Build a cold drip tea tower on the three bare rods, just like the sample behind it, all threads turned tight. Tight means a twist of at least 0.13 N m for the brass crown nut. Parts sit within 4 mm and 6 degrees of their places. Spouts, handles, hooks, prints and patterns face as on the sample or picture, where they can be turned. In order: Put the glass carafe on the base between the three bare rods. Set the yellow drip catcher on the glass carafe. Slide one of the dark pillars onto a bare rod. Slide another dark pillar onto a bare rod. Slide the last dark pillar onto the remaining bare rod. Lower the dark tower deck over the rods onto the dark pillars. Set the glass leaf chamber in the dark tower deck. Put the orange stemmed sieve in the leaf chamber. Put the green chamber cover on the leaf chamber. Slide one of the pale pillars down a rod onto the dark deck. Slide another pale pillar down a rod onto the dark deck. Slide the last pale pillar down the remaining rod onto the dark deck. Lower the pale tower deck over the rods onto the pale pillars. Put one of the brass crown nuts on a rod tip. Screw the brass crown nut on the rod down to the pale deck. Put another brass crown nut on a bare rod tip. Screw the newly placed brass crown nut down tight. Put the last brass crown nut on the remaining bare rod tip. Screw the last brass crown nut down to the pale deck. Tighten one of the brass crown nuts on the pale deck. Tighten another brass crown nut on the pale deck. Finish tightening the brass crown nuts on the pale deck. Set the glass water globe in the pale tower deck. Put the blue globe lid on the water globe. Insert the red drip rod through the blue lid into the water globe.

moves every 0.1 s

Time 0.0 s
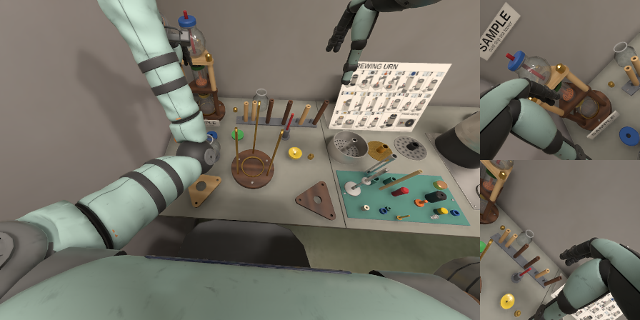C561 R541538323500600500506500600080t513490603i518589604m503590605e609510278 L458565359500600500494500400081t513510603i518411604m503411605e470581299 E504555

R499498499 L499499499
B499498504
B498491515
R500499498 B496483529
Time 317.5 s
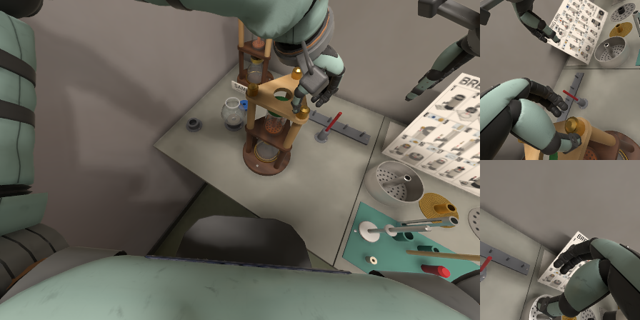C565 R581551313500600500580500560045t512511604i520568605m506568605e617499249 L529555307499600500410499456035t513484604i520437605m505437605e434509308 E504555

L498514499
L499507499
hold
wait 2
Lt500495500i500505500m500505500
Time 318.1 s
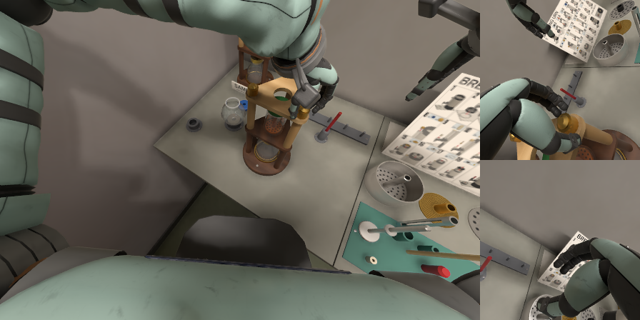C565 R581551313500600500580500560045t512511604i520568605m506568605e617499249 L529559307499600500410499455035t513484604i520437605m505437605e434511309 E504555

L498499499
Li500505500m500505500
Lt500496500i500505500m500505500
Lt500497500i500505500m500505500
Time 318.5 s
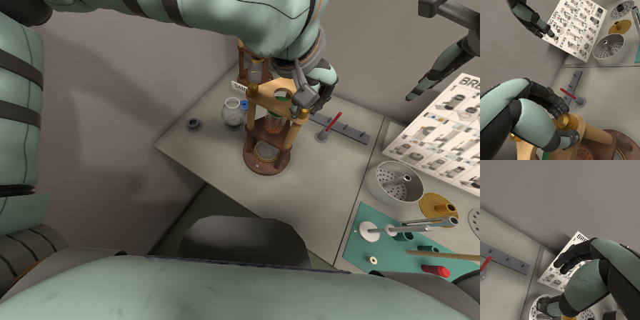C565 R581551313500600500580500560045t512511604i520568605m506568605e617499249 L528559307500600500410499455024t513479604i520443605m505443605e434511309 E504555

Lt500497500i500505500m500505500
Lt500496500i500505500m500503500
Lt500496499i500502499m500503499
Lt501486496i499507498m500507497
Lt502476491i498511495m499512494
L499499498500502499500t503474489i498513495m499513494
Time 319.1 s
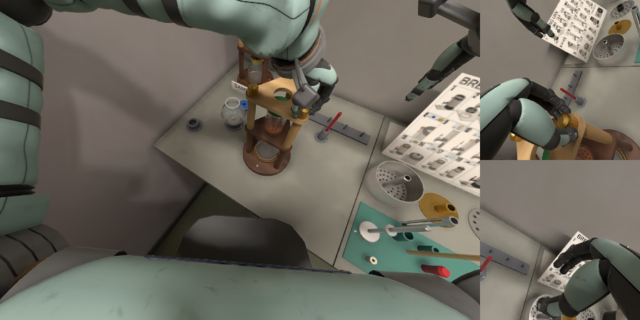C565 R581551313500600500580500560045t512511604i520568605m506568605e617499249 L528559307500600500410499455017t513476604i520447605m505446605e434511309 E504555

L499499498500507499500t502474489i498514495m499514494
L498498499500511499500
L499498499501513500500i498514495
L499499499501513500500t501475490i498515495
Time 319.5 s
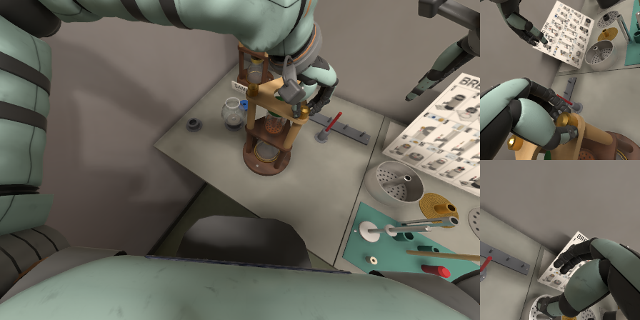C565 R581551313500600500580500560045t512511604i520568605m506568605e617499249 L528559307501600500406501467015t515475604i520447605m504447605e433515310 E504555

L499499499500512500500
L499498498500512500500
L499499498500513500500
L499499498500510500500t497475490
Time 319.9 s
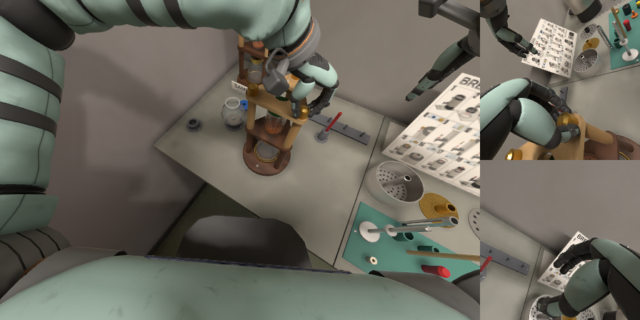C565 R581551313500600500580500560045t512511604i520568605m506568605e617499249 L528559307500600500401500488014t518475604i521447605m504448605e432520311 E504555

hold
Lt495475490m501511495
L499499498500501500500
Lt494475490
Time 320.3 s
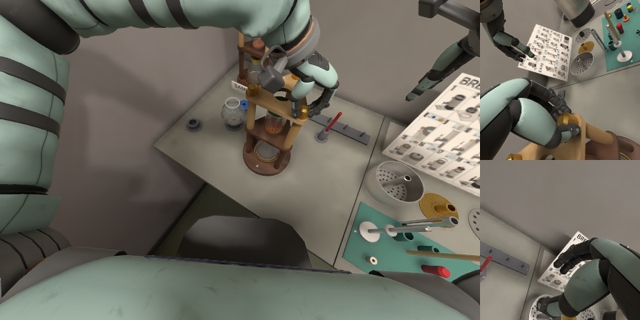C565 R581551313500600500580500560045t512511604i520568605m506568605e617499249 L528559307500600500400500491014t518475604i521447605m504448605e432521311 E504555

hold
L499499498500504500500t496466482i496519492m500516492
L499499498500510500500t496464480i496520491m500517491
L498499498500514500500t496463480
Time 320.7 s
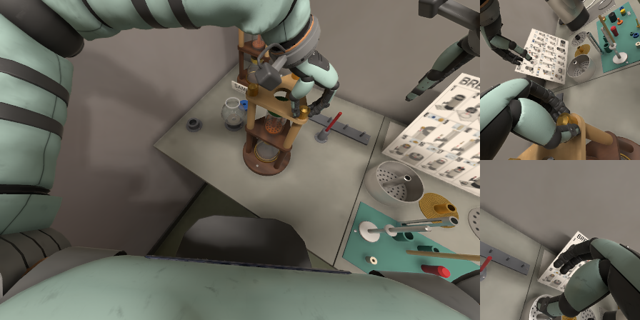C565 R581551313500600500580500560045t512511604i520568605m506568605e617499249 L529559307500600500400500499014t517474604i517447605m503449605e433523312 E504555

L498499499500515500500t496464480i500522490m501518490
L499498500500515500500
L499499500500515500500
L499499498500512500500t494464480i499521491m498518490
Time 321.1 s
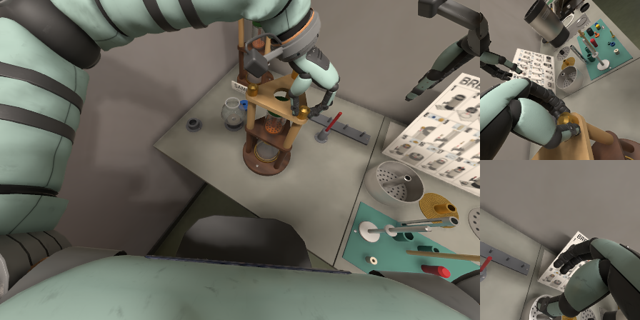C565 R581551313500600500580500560045t512511604i520568605m506568605e617499249 L528559307501600500402501521015t519475604i519447605m507447605e434528313 E504555

hold
L498498497500502500500
Lt492463479i496518492
hold
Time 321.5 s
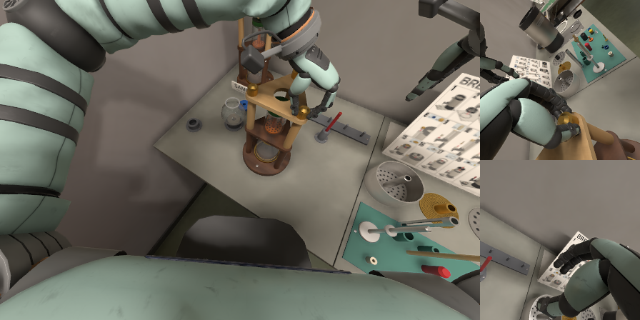C565 R581551313500600500580500560045t512511604i520568605m506568605e617499248 L528559307501600500403501526015t518475604i521448605m507447605e435529313 E504555

L498499497500504501500
L498499497500509501500
L499499498500513500500
L499499498500515500500
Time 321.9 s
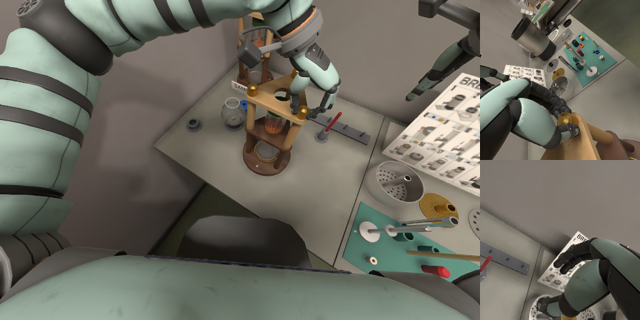C565 R581551313500600500580500560045t512511604i520568605m506568605e617499249 L528559307501600500408501539015t517475604i521448605m507447605e436530313 E504555

L498499498500515500500
L499499498500515501500
L499499498500512501500t492464479
hold
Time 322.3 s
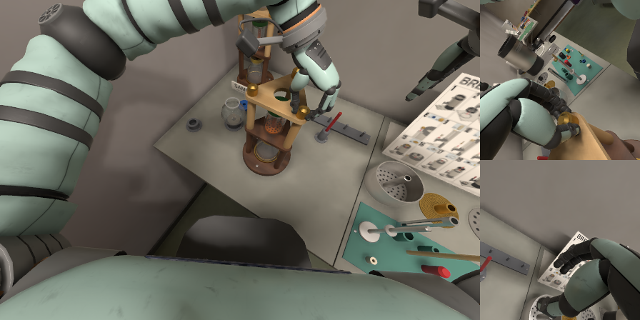C565 R581551313500600500580500560045t512511604i520568605m506568605e617499249 L528559307501600500416501554015t517475604i521448605m507447605e440533314 E504555

hold
L498498497
hold
L498498497500504500500t492463479
L498498497500510500500
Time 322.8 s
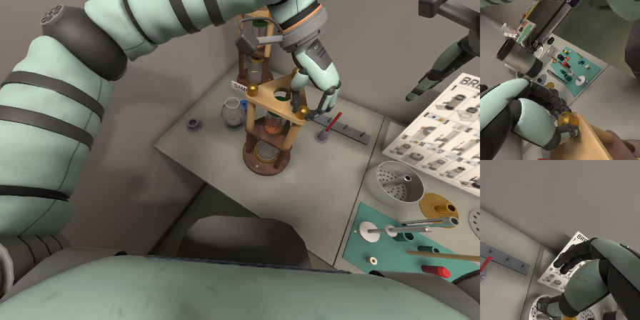C565 R581551313500600500580500560045t512511604i520568605m506568605e617499248 L528559307501600500418501557015t516475604i521447605m507447605e440533314 E504555

L498498497500514501500
L498498497500515501500
L498498497500512500500
hold
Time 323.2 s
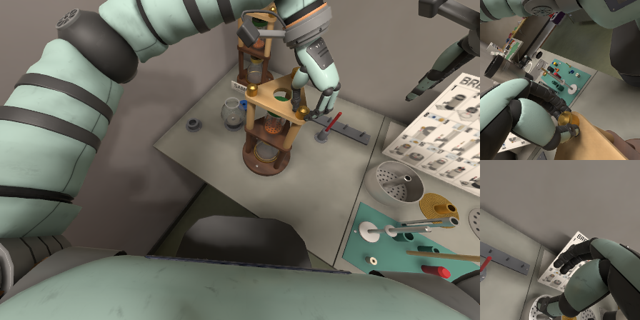C565 R580551313500600500580500560045t512511604i520568605m506568605e617499248 L528559307501600500428501570015t517475604i520447605m507448605e444534313 E504555

hold
L497498497500502501500t495469485i498514494m498513493
Lt496490497i499505499m499505498
Lt500501500i500499500m501500500
